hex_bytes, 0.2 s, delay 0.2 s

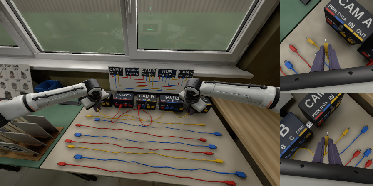R 317 476 370, 34 92 19, 49 0 -87, 12. L -288 493 411, -29 92 27, 69 0 73, 12. Base. Camera 561, 0 65 76, 100 0 0

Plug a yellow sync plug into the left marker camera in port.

6F16E278A89980C671FFF8258297B9754803997FFF800800800
